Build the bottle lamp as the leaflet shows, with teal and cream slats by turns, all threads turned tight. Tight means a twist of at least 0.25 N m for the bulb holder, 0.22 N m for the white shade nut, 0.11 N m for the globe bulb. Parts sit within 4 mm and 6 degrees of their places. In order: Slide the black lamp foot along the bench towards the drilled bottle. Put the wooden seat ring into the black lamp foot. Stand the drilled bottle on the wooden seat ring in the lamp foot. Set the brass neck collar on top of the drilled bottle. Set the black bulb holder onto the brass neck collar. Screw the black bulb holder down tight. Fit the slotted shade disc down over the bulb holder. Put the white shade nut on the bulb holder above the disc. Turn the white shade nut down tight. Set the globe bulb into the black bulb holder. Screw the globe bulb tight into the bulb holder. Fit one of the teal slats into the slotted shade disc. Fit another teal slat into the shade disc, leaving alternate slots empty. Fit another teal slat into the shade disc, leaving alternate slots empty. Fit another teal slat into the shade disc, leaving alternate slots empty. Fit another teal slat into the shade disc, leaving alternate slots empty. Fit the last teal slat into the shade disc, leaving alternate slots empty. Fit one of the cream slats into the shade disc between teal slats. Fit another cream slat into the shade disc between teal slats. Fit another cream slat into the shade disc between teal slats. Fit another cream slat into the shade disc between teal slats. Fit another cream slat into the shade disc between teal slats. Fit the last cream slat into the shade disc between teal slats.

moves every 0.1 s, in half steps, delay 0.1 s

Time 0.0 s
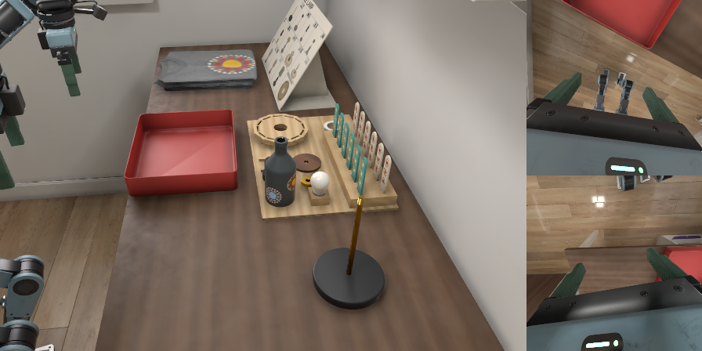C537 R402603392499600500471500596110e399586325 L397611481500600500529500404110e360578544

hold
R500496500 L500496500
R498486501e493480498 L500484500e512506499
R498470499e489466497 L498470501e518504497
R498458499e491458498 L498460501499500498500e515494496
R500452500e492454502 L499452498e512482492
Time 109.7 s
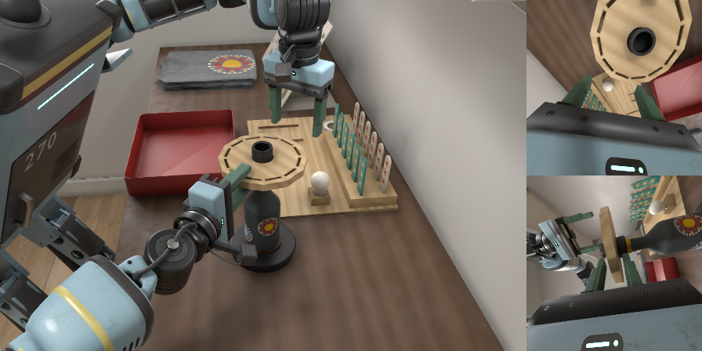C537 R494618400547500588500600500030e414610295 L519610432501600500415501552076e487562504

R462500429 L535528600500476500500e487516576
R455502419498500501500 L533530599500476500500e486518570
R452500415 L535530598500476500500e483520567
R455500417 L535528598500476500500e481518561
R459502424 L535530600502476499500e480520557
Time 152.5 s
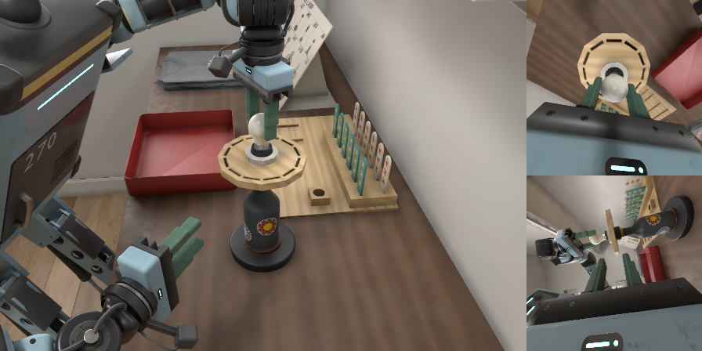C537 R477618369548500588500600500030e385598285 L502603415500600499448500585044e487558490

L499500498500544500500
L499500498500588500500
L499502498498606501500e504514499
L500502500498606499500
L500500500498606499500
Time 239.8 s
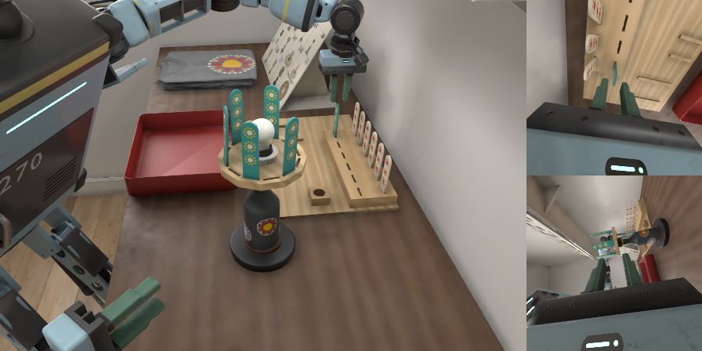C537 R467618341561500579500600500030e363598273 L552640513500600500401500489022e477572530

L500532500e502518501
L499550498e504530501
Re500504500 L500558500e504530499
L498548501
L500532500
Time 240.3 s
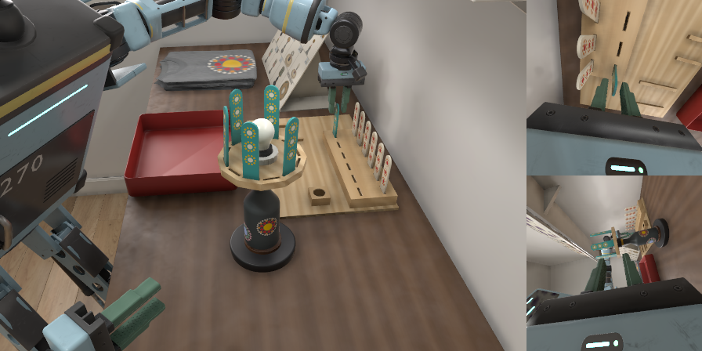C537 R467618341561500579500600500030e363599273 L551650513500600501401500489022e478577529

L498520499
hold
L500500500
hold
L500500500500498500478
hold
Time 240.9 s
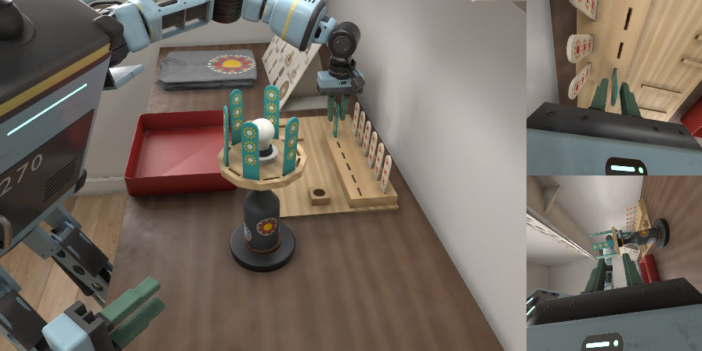C537 R467617341561500579500600500030e363598273 L551654513500600501401500489022e479578529

hold
hold
hold
hold
L500482500
L500460500
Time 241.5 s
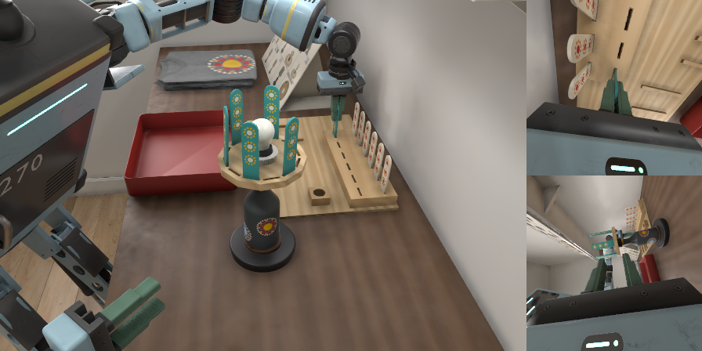C537 R467618341561500579500600500030e363598273 L551654513500600501401500488003e479578529

L499436498
L498424494
L491430473
L483442451e492476502
L472450427501498502500e498478499
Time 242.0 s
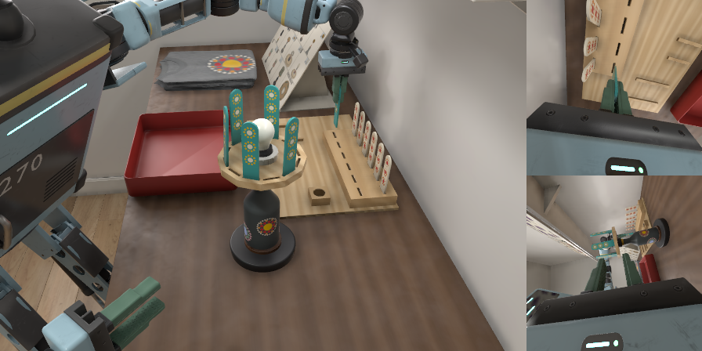C537 R467617341561500579500600500030e363598273 L550637509500600500401501488003e476573531

L468450411501496502500e502478493
L466452406500496500500e509478487
L466450404498496501500e508476485
L464452404499496502500e515474477
L464450404e517472473
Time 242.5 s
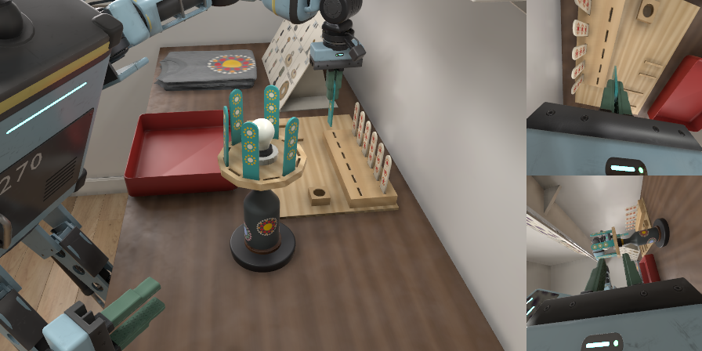C537 R467618341561500579500600500030e363598273 L541624485501600500401501485003e478567528

L466452406500496500500e518470468
L466452404500496500500e521466461
L464452406498496501500e522464457
L466450406498496501500
L466452404
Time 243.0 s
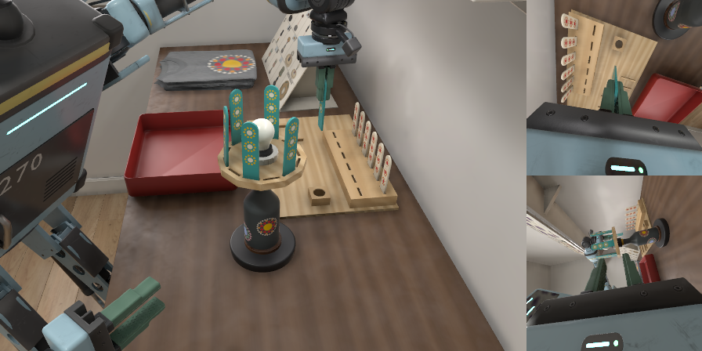C537 R467617341561500579500600500030e363598273 L532610459501600500402501481003e484558517

L466452404501496502500
L464452406e516458438
L466452406500496500500e513458434
L467452409e511462433
L468458413498496501500e507464434
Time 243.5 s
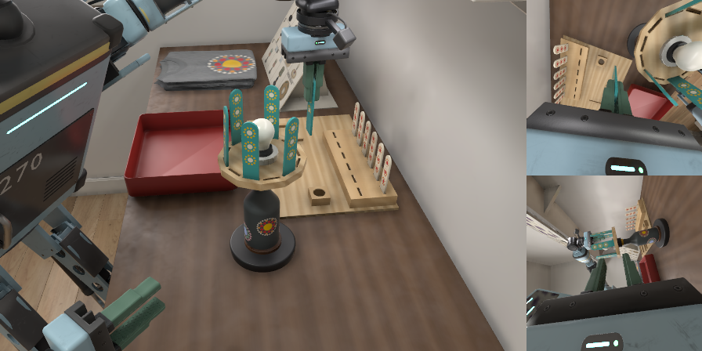C537 R467617341561500579500600500030e363598273 L523597433500600500402500478003e489547500

L475472430
L483490451
L491510473
L497522488
L499518498
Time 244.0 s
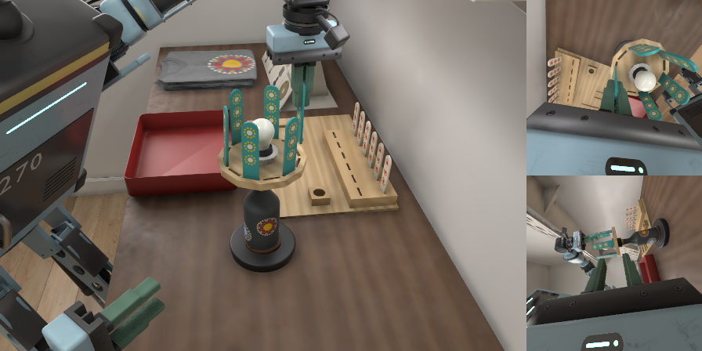C537 R467618341561500579500600500030e363598273 L518594419500600500403500476003e490545491

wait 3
L500500500
hold
hold
L498504499500498500500
L497508497
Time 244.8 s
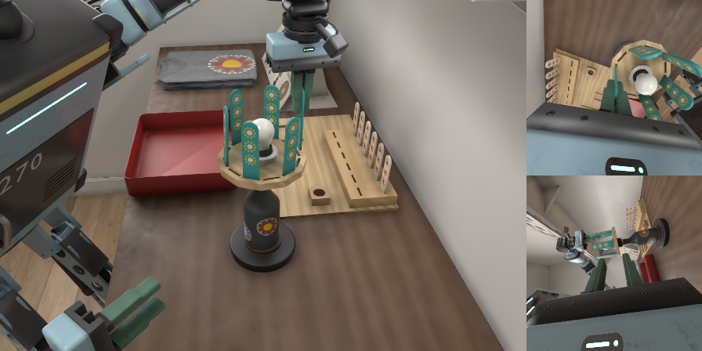C537 R467617341561500579500600500030e363598273 L518596419500600499403500476003e490545491

L497510497
L498508499
L500508500
L500508500
L500514500
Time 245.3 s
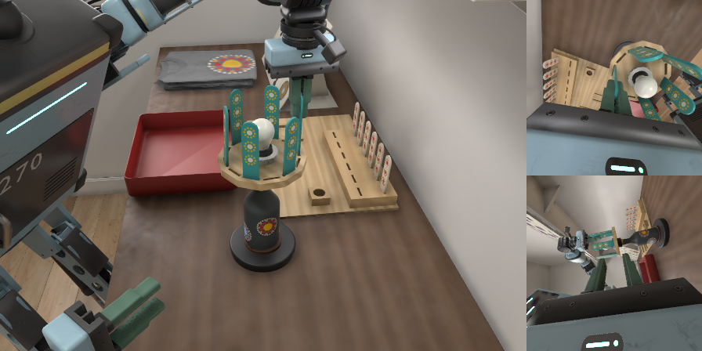C537 R467617341561500579500600500030e363598273 L518598418500600499403500476003e491546491

L500518500
L500514500
hold
hold
L500500500500500500510
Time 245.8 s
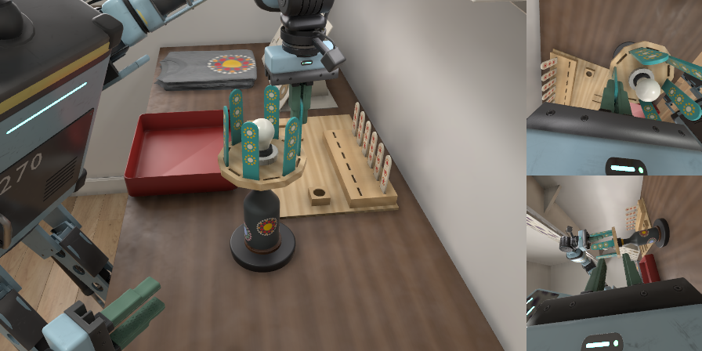C537 R467617341561500579500600500030e363598273 L518601418500600499403500476003e491547491

L500500500500500500505
hold
hold
hold
hold
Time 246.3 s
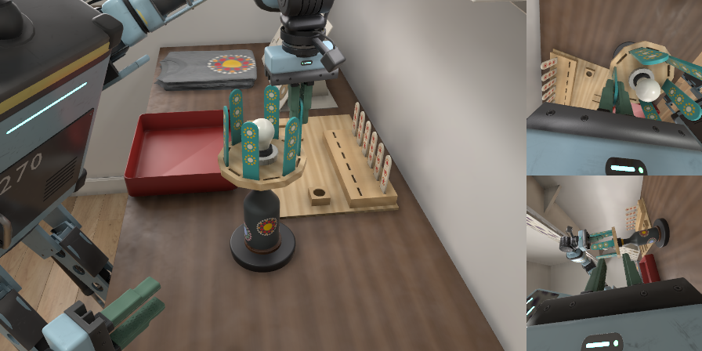C537 R467618341561500579500600500030e363598273 L518601418500600499403500476006e491547491

L500498500500500500512
L500484500
L500464500e491480496
L500438500
L500418500
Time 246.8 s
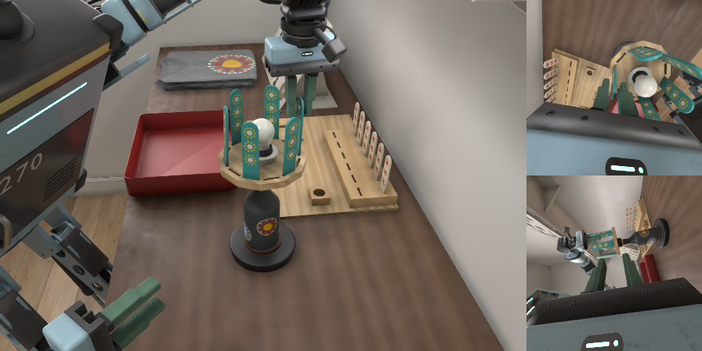C537 R467618341561500579500600500030e363598273 L518593419500600499403500476018e490544490

L500420506
L498434517
L497462534e483484523
L494488553
L491514575502502499500
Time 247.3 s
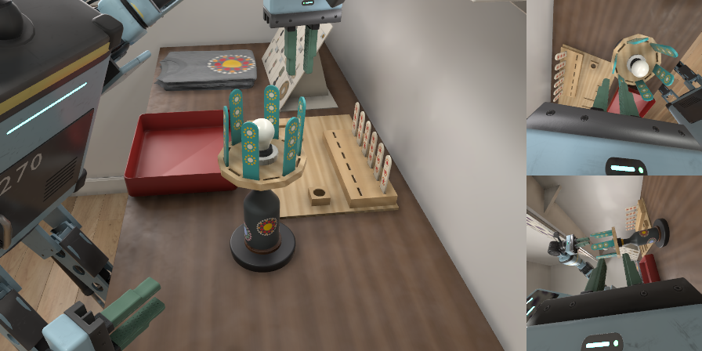C537 R467618341561500579500600500030e363598273 L517579425500600499403500476018e486539495

L491530591502504499500
L493542597
L497546596500502500504
L507552589500504500500
L520558584501504502500
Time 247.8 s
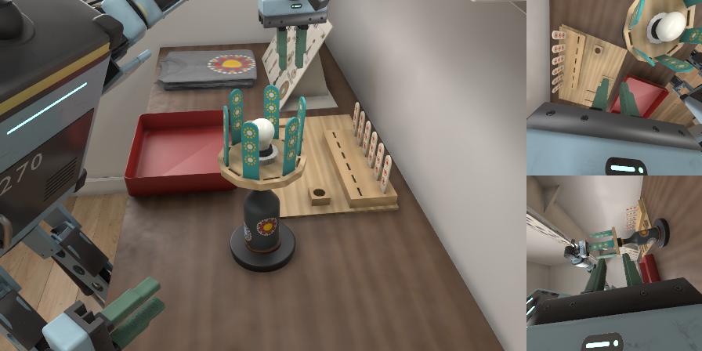C537 R467617341561500579500600500030e363598273 L515589448501600500402501478022e482548513

L535566576501504502500
L546570564500504500500
L555572551500504500500
L563572541500504500500
L572572528500506500500
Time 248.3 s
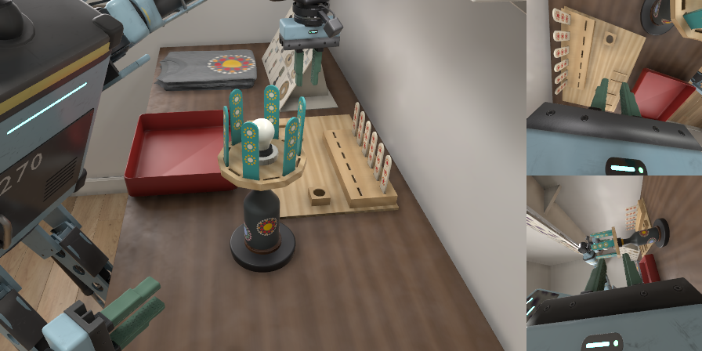C537 R467617341561500579500600500030e363598273 L527607466500600499402500482022e479561525

L579570516
L583564500501504498500
L583560484501504498500e543508443
L584554467499504498500e549508427
L586546456e551514414
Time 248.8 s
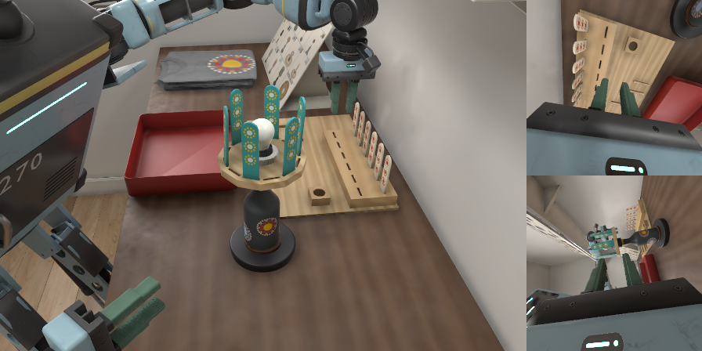C537 R467617341561500579500600500030e363598273 L550626466500600500401500487022e489567513

L583542448500502500500e550518402
L580538445499502498500
L573534447499502498500
L557534458499502498500
L536530472
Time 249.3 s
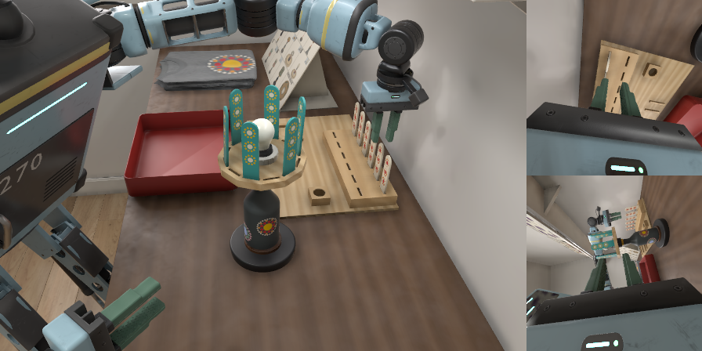C537 R467618341561500579500600500030e363598273 L570637455499600500401499489022e500575486

L517526485
L505516495
hold
hold
hold
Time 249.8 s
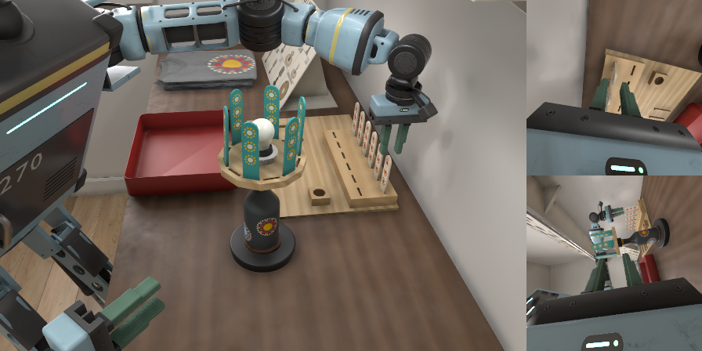C537 R467617341561500579500600500030e363598273 L572640453500600500401500489022e501578482

hold
L501514498
L501530498
L499548498
L499554498
L499548498
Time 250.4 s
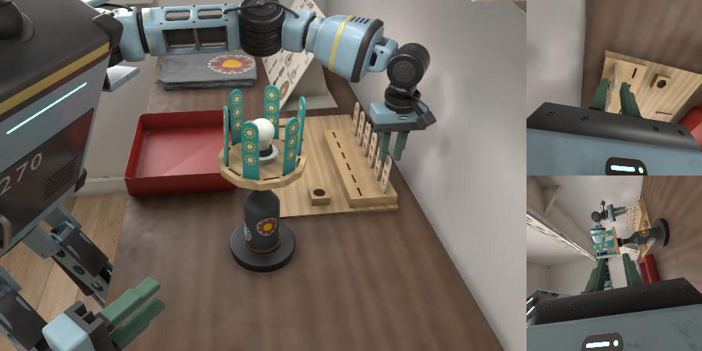C537 R467618341561500579500600500030e363598273 L572646453500600500401500489022e501581481

L501534498
L501516498501500498500
L500506500
hold
hold
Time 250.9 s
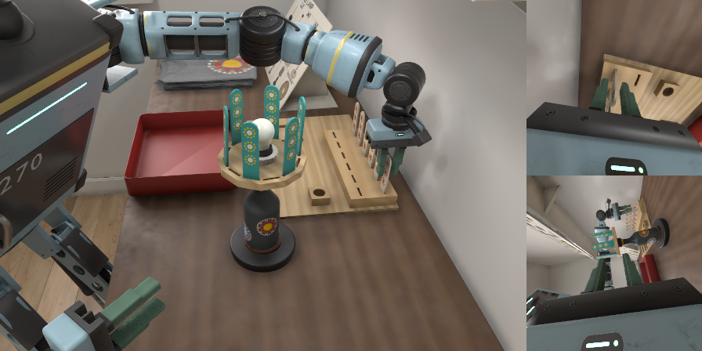C537 R467617341561500579500600500030e363598273 L572654452501600501401501489022e501585480

L500500500500500500478
hold
hold
hold
hold
